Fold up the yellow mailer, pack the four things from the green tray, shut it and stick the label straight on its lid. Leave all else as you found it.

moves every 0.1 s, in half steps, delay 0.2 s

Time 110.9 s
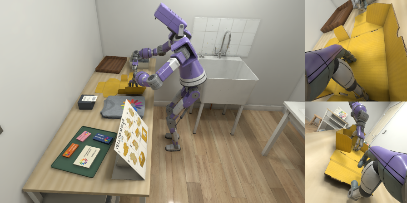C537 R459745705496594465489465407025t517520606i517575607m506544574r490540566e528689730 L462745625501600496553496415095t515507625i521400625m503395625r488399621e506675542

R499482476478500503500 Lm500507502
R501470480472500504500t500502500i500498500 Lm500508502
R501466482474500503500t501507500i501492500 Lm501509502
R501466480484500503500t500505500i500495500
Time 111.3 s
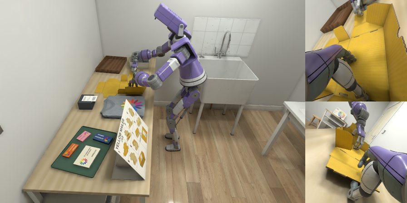C537 R459744700495589455489454412025t517519606i517574607m506544574r490540566e527691728 L462745625501600496553496415094t515507625i521400625m503395625r488399621e506675542

R501472482496500500500t499498500i500495500 Lm501510503
R501476484504500498500i500495500e517496517 Lm501510503
R501480486510500497500 Lm501511503
R499480488512500499500t500499500i500495500 Lm501511502
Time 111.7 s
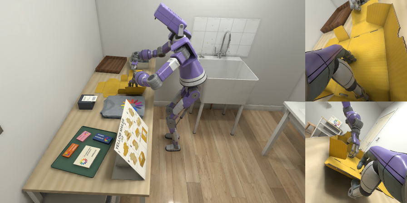C537 R459738696494586450489450414021t516520607i517567608m506544574r490540566e529691729 L462745625501600497553496415094t515507625i521400625m504396625r488399621e506675542

R499482490514500499500i501495500 Lm501512502
R499484490516500497500i501495500
R499484488518500497500i500495500 L508518492m501513502
R501484486518500497500i500495500
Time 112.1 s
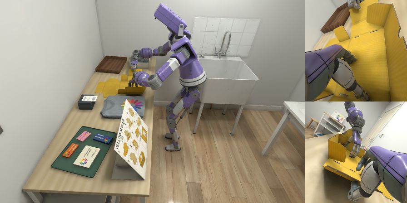C537 R459734694495591459489459410019t516519607i518561608m506544574r490540566e532690733 L462745625501600497553496415094t515507625i521400625m504397625r488399621e506675542

R499486488518500497500i500495500 Lm501513502
R499486488518500499500i501495500 Lm501514502
R499486488516500499500i501495500
R499484488516500499500t500502499i500499499 Lm501515501
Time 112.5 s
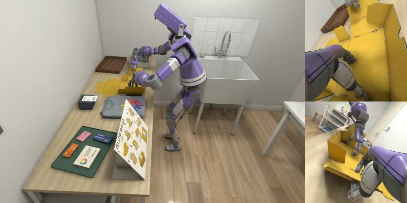C537 R459731692497596472488471405016t516519607i519555608m506544574r490540566e532688735 L462745625501600497553496415093t515507625i521400625m504397625r488399621e506675542

R499478476520500497500t500505499i500497498m500500499r500500499
R498468460526500497500t501509498i501495496m500500497r500500497 Lm501515501
R499460444530500496500t501512497i502492494
R500456434532500496500m500500497r500500497
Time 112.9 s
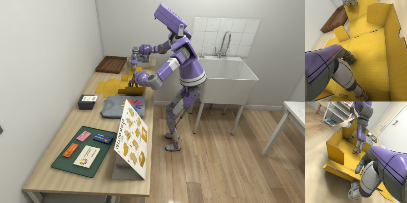C537 R459727688498599486488486402009t516523606i519551606m506544573r490540565e530686736 L462745625501600496553496415091t515507625i521400625m504401625r488399621e506675542

R500462424528500496500t501510497i501492497m500500497r500500497 Lm500511502
R500472422524500497500t501510496i501492499m500500497r500500497
R500484418524500495500t501510496i501492498m500500497r500500497 Lm500509502
R499498414526500495500t501510494i501491495m500500497r500501497 Lm500508502
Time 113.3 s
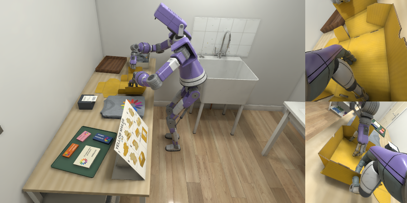C537 R460719675500600506488506401000t517531607i521546604m506544569r490541561e521683731 L462745625501600496553496415091t515507625i521400625m504402625r488399621e506675542

R499510416524500497500i502490492m500500497r500501497
R499518416524500497500m500500497 Lm501507502
R500530420522502497500t501507494m500500497r500501498 Lm501507502
R498536430520500497500 Lm501506502
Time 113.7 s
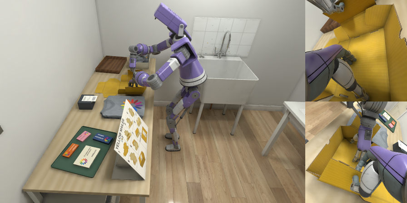C537 R460719658503597525488525404000t517533607i520548607m506544565r490542557e510683718 L462745625501600496553496415091t515507625i521400625m504402625r488399621e506675542

R499528474522500497500
R497512522528500496500i503486489m500501499r500501499 Lm501505502
R497510548532500494500
R497518550530500494500t501505498i502489492 Lm500505502
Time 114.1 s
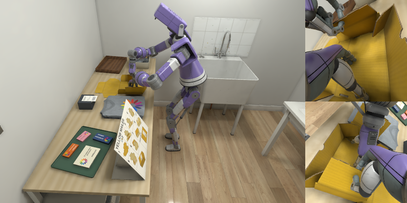C537 R460722652504591542488542410000t517534607i520549607m506544563r490543556e504682709 L462745625501600496553496415091t515507625i521400625m504401625r488399621e506675542

R496512546508500496500t500502499i501495498
R496500546482500499500t500499500i500500501m500499501r500499501 Lm500504502
R497492548464500502500t500499499i500501500
R499490548460500504500t500500499i500500499
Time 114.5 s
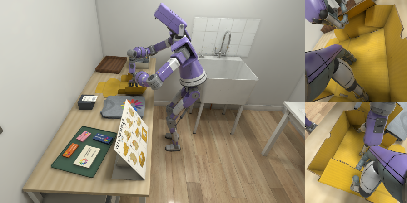C537 R460723661506587548489548413000t517533607i520549608m507545563r490543555e505681713 L462745625501600497553496415091t515507625i521400625m504401626r488399621e506675542

R499486548462500502500t500499500i500501500 Lm500503502
R499482550462500502500t500497500i499503501 Lm500502501
R497476554460500504500t500490501i498513501m500499503r500499502
R497468558460500504500t499485499i497519500m500497505r500499505 Lm500502501
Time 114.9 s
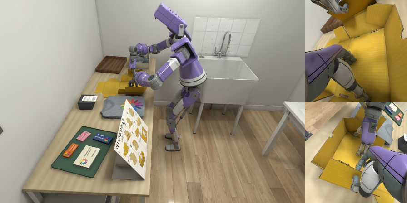C537 R460719669503597523488523404001t517531607i520551608m507544564r490542556e514682725 L462745625501600497553496415091t515507625i521400625m504402626r488399621e506675542

R497450554464500504500t498485501i497520499m500500506r500499505 Lm500501502
R498436546470500504500t498490502m500500506r500499506
R500452528482500501500t499497501m500502505r500499505
R499482512t501502499m500501504 Lm500500502
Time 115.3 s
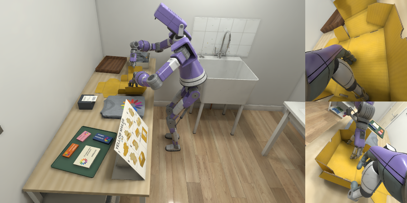C537 R459709679499600498488498401028t516515608i517573607m507543570r490541562e523680735 L462745625501600496553496415091t515507625i521400625m504401625r488399621e506675542

Rt501504498r500500502
R496502500500500500500t501504498 Lm500500501
Rt500503499
R498502500
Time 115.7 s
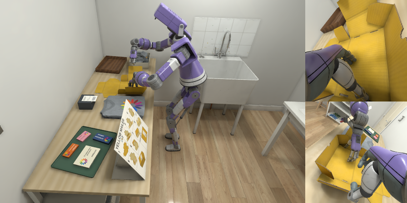C537 R459707680500600495488495401027t516518607i516574607m507544574r490540566e523679736 L462745625501600496553496415092t515507625i521400625m504401625r488399621e506675542

Lm500499502e507520510
Le521540511
Le531552514
Le533556518
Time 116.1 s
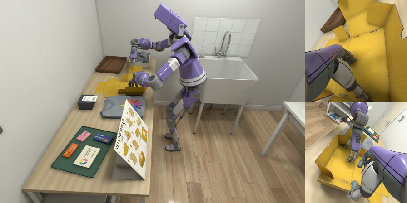C537 R459707680499600495488495401025t516519606i516574607m507544574r490540566e523680736 L462745625501600496553496415092t515507625i521400625m504401625r488399621e508678542

Lm500499501e533556524
Le536556528
Lm500498501e536554532
Le534552536
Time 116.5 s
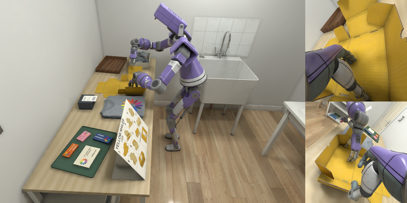C537 R459707680499600495488495401025t516519606i516574607m507544574r490540566e523679736 L462745625501600496553496415092t515507625i521400625m504400625r488399621e516689545

Le536552542
Le537552548
Lm499498502e526538541
hold
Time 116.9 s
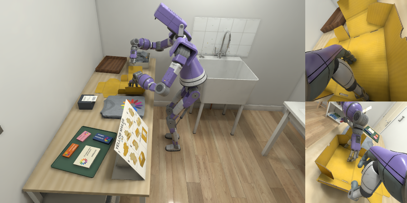C537 R459707680499600495488495401025t516519606i516574607m507544574r490540566e523679736 L462745625501600496553496415092t515507625i521400625m505400625r488399621e524699552

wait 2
Rt500500501i500501502 Lm499498501
Rt501497507i500506509m499500508r500499503
Rt502488514i501517516m498509529r500497519
Rt500477516i502525514m498536546r498519546
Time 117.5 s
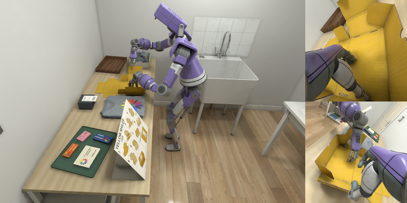C537 R459707680499600495488495401027t516518608i516576611m506543576r490540566e523679736 L462745625501600496553496415092t515507625i521400625m504400625r488399621e526701554

Rt499473509i504520507m498559540r497552552
Rt500481503i504510502m499545522r498566534
Rt499491500i503505500m500530504r499549509
Ri501503499m500512499r500519498
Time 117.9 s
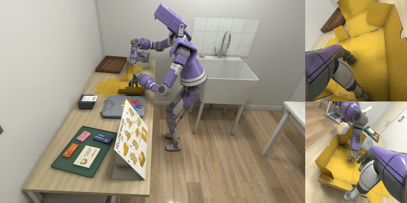C537 R459707680499600495488495401093t517491623i520603625m504595626r487584623e523679736 L462745625501600496553496415092t515507625i521400625m504400625r488399621e526701554

Rt498499500r500507498 Lm500497501
Rt499502500i500499500m500501499r500501500
R470502498496496500500t499509501i500496500m500493500r500495500 L502502500494496494500
R424506494492490500500t500513501i500491499m500487500r500488500 L502478506494492494500
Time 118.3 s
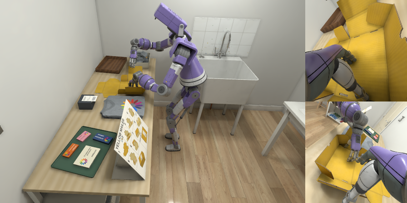C537 R459707680499600495488495401096t515488623i521601626m504606625r487605621e523679736 L462745625501600496553496415092t515507625i521400625m504400625r488399621e526701554

R391506492488486501500t500513501i500494499m500487500r500488500 L499470516496484496500
R389506490488486501500i501495498m500487500r500488500 L493478524500474500500m500501500
R401516487488486501500i501494499m500488500r500488500 L498492532502468502500m500502499
R419534484492490502500t500502498i500488500m500488500r500488500 L498498534502466502500m500502499
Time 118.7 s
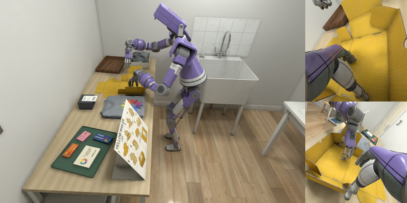C537 R441708679500599487496487401073t515504626i521592625m504591625r487591622e508676724 L462741628503600495562494422094t515507625i521400625m504397626r488399621e525702557

R447556481496494502500t500508499i500487500m500488500r500488500 L498500534502466502500
R475570481t500511500i500488500m500488500r500488500 L496500534502468504500m500501500
R493574484502500502500t500512500i500488500m500490500r500493500 L498502534502468504500
R499562490504500502500t500511500i500495500m500495500r500495500 L498502532502466504500
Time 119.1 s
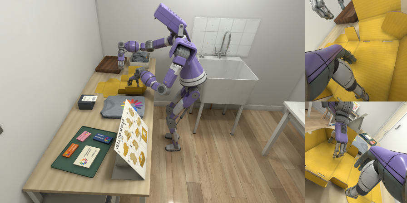C537 R429718675501598482501482402051t515510624i521577625m504575625r487576622e497670708 L461741635502600498579497439092t515507625i521400625m504399625r488399621e527707566

R502544494t500510500i500495500m500497500r500497500 L498508528502470502500
Rt500503500m500498500 L499520520502480502500
R500506500m500499500 L499530512500492502500
Rt499500500 L500538506
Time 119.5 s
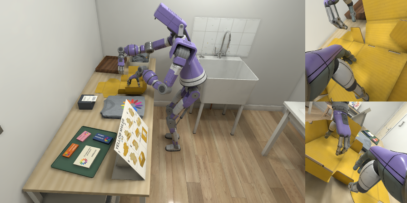C537 R429727673500599484502484401033t515522624i521570625m504569625r487570622e496672705 L461742640501600500590499456092t515507625i521400625m504400625r488399621e530710574

Rt500509498i500496499m500498499 L500532500500500500500
Rt500502500i500501500m500501500 L502522498
Rt501504500i500498500m500499500 Lm500498501
Rt500498501i500502501m500501501
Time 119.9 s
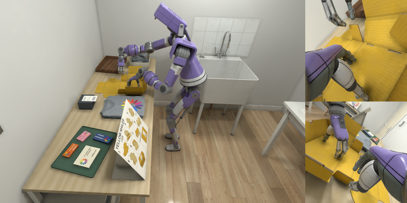C537 R429727673500599484502484401027t515526623i521567625m504568625r487570622e496672705 L460746642499600501590502457092t515507624i521400625m504401624r488399621e532711575

Ri500501500 Lt500499500
R498508500502500500500t500504500i500496500m500496500r500495500
R498522498504500500500i500494500m500495500 Lm501497502
R498530496t500505500i500495500m500495500r500495500 Lt500498500
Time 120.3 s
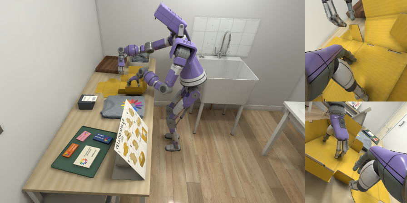C537 R429727673500599484502484401028t515525624i521568625m504568625r487569622e496672704 L460746642498600501591502458092t515508624i521400625m504401624r488399621e532711575

R496522496t500504500i500495500m500495500r500495500
R496516498t500503500i500495500m500495500r500495500 Lm501496502
R498512498t500504500i500495500m500495500r500495500
R498510496502500500500t500504500i500494500m500495500r500495500 Lt500497501
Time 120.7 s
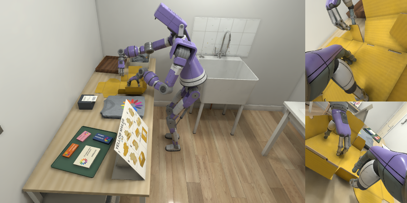C537 R429732673500599486502486401015t515531624i521561626m504561625r487562622e495671701 L460746641498600501591502458092t515508624i521400625m504401625r488399621e532711575

R498506494504500500500t500504500i500494500m500495500r500495500 Lm500495501
R498502492506500500500t499504500i500494500m500495500r500494500
R498502492506500500500t499504500i500495500m500495500r500494500
R497502490506500500500t500505500m500495500r500495500
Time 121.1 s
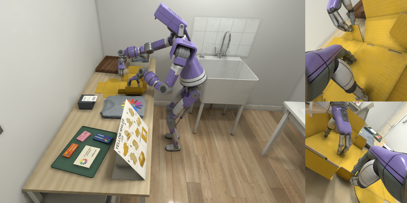C537 R429733671500599488502488401004t515535624i521554626m504555626r487556622e495672701 L460746641498600501591502458092t515507624i521400625m504401625r488399621e532711575

R497502490506500500500t500502499i500497499m500499499r500494500 Lm501495501
R498502492506500500500t501507498i499495498m500499499r500495500
R498502492504500500500t501512496i499493497m501498498 Lt500497501m501494501
R503498490508500504500t501513496i499493497
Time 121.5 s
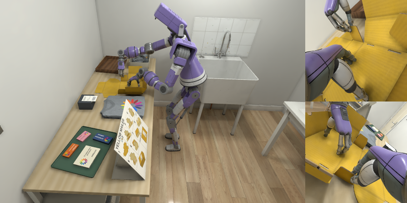C537 R429733670500600493502493400000t515537624i521552626m504552625r487549622e496673701 L460746641498600501591502458092t515507624i521400625m504401625r488399621e532711575

R517490489514500507500t501513496i499491497m500496499e531528548
R534484490521500511500
R548482493521500511500m500495498
R554488497519500513500m501496498 Lm500493500
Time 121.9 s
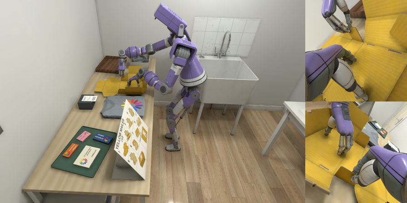C537 R432731668495600503502503400000t514538624i520552626m504552625r487547622e501678708 L460746641498600501591502458091t515507625i521400625m504401625r488399621e532711575

R558494499515498513500t504513495r501498499
R560502501511498511500 Lt500497500
R558512501509498512500 Lm500493501
R556522501507498510500i500493497m500499499r500499500 Lm499494501
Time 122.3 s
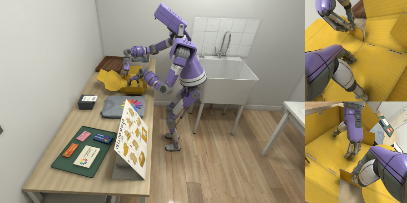C537 R443729668484598514501514401000t514537625i520551626m505551625r488547621e511682720 L461746642498600501590502457093t514507624i521400625m505399625r488399621e532711575

R556532503505498510500r500501500 Lt502496501
R550538503503498510500m499501500r500498499
R544546504501498512500
R532540504498498508500 Lm498496501
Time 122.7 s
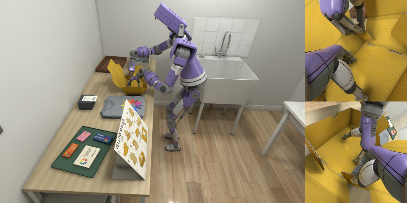C537 R454732667474595517501518402000t515537624i520551626m504551624r488548622e520686727 L461746642498600501590502457093t514507624i521400625m505398625r488399621e532711575

R514526505
Lt503496501m498497501
hold
hold
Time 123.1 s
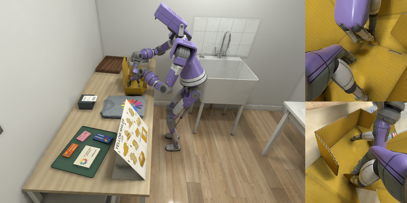C537 R458737667470594515502517401000t515537624i521551626m504551624r487548622e525688730 L461746642498600501590502457093t514507624i521400625m504398625r488400621e532711575

R500510502502500502500 L503476486498514494500m498498501
R504512502500500504500 L507434474498528496500t503497501i500499500m498497501r499498500
R504510502 L502400462500538500500t501501500m500501500
L505398454500538500500t499506499i500497500m501500499r500497500
L503402444502538500500r500497500
